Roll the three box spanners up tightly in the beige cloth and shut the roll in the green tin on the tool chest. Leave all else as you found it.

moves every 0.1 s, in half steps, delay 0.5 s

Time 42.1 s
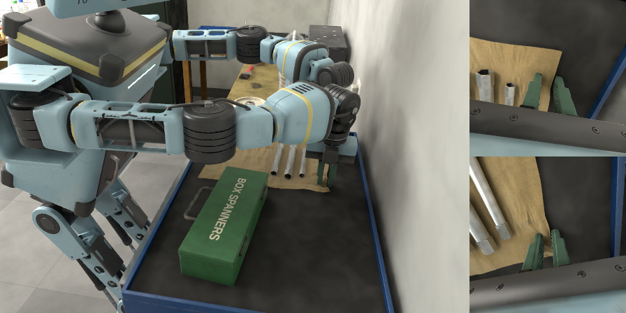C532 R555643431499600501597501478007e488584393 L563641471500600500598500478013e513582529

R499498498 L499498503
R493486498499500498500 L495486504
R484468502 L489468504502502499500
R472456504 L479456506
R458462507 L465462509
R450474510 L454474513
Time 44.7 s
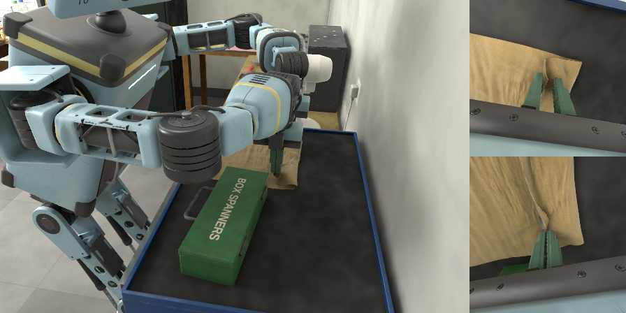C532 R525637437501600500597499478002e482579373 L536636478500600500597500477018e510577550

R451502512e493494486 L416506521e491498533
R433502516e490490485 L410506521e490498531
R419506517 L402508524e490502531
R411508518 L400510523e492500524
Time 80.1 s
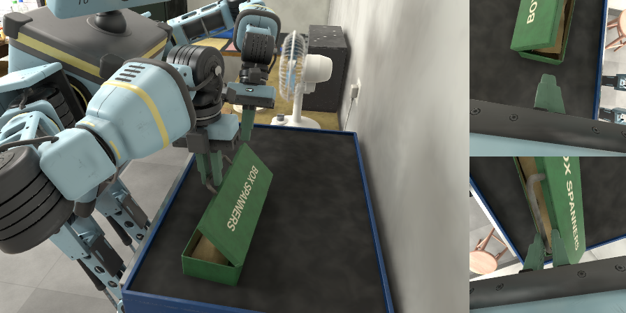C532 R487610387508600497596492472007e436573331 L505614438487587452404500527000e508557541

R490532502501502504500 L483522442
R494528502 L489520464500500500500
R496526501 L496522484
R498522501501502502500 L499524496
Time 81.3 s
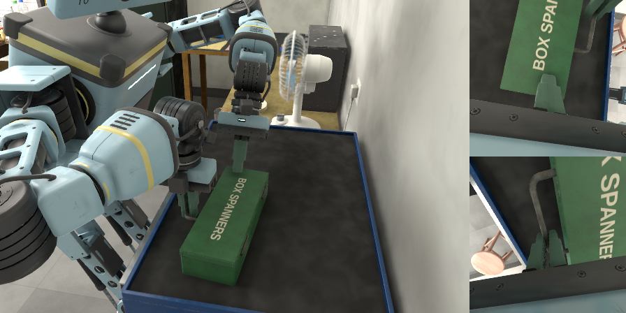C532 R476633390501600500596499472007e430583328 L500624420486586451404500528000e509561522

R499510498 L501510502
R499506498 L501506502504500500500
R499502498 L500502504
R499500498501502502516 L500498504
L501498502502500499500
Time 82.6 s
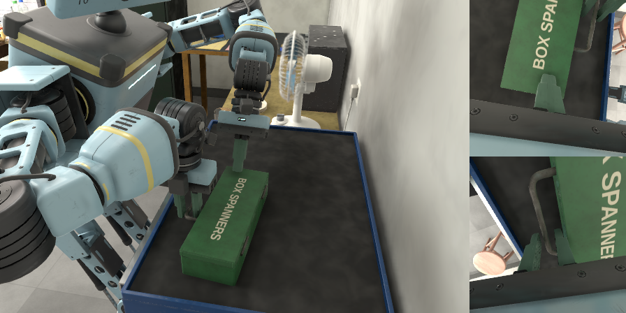C532 R476633390500600500596500472023e430582328 L500624420486587453404500528000e508560522

R494414502500500500540e507462506 L509422529500500500538
R494438502500500500528 L507444519
R496466500 L504470511
R500486500 L501488504
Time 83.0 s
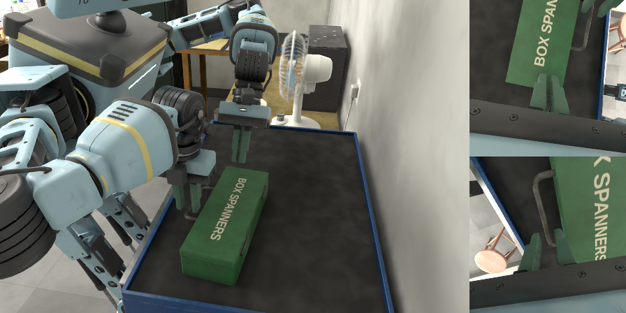C532 R476625390500600500596500472023e430579329 L501617423486587453404500528013e508558525

R502496499
hold
hold
hold
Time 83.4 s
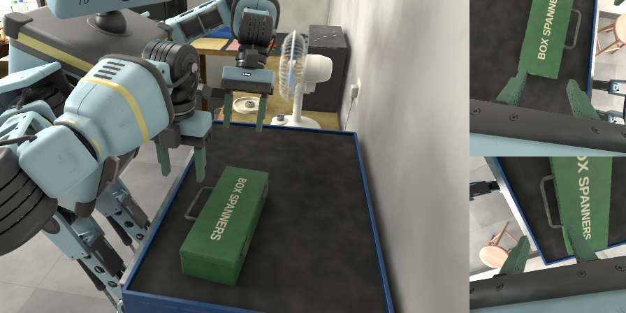C532 R475607391501600500596499472066e431572330 L503600429487587453404500528066e506552532

hold
hold
hold
hold
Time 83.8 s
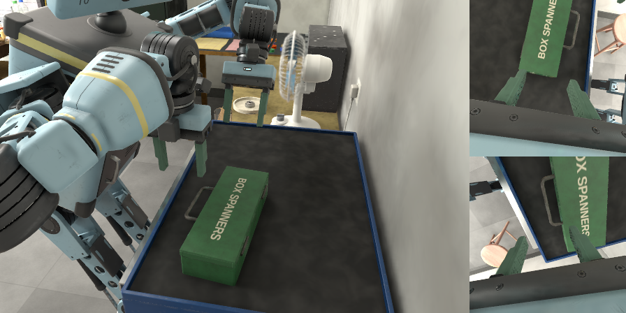C532 R475605391501600500596500472066e432571330 L503599430486587453404500528066e506551533

hold
hold
hold
hold
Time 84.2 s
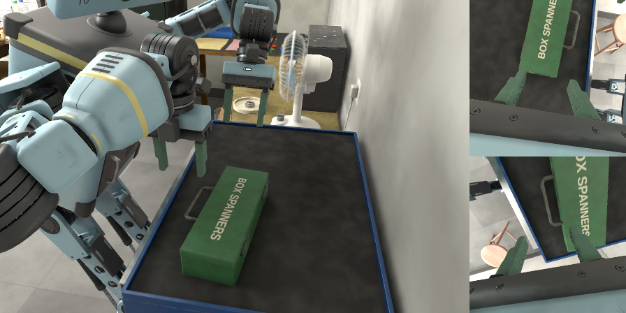C532 R475605391501600500596500472066e432571330 L503599430486587453404500528066e506551533

hold
hold
hold
hold
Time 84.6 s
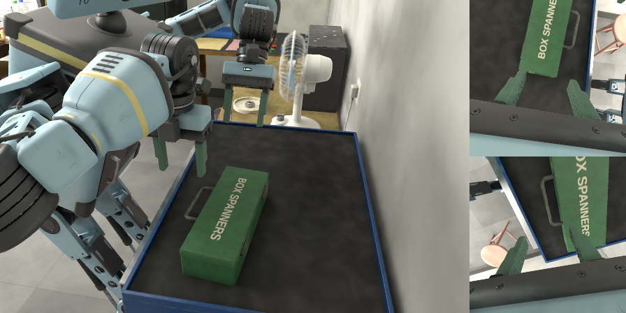C532 R475605391501600500596500472066e432571330 L503599430486587453404500528066e506551533

done
